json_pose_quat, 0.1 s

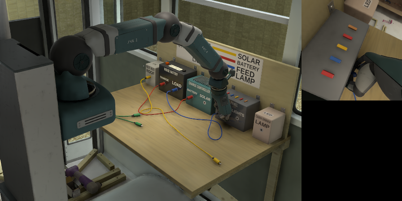R 749 25 39, 31 57 -76, -14 -76 -63, 2, tips 18 35 105, 19 57 108, 6 46 61. Base. Camera -416 -890 806, 58 68 -44, 76 -65 1
{"arm": {"position": [0.749, 0.025, 0.039], "rotation": [0.324, -0.930, 0.119, -0.127], "gripper": 0.002, "thumb": [0.018, 0.035, 0.105], "index": [0.019, 0.057, 0.108], "middle": [0.006, 0.046, 0.061]}, "base": [0.000, 0.000, 0.000]}

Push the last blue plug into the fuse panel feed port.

{"arm": {"position": [0.749, 0.026, 0.040], "gripper": 0.000, "index": [0.020, 0.056, 0.108]}}
